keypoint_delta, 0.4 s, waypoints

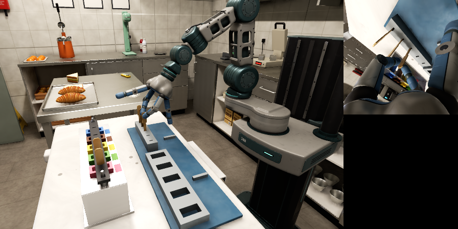R -104 324 729, -53 81 -25, 42 0 -91, 10, tips 0 -14 157, 124 0 138, 0 15 157, -124 0 139. Base. Camera 1297, 0 41 91, 100 0 0

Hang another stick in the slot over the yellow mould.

R500498500504500491496500509t500509500i500500500m500491500r499500500 B500500500
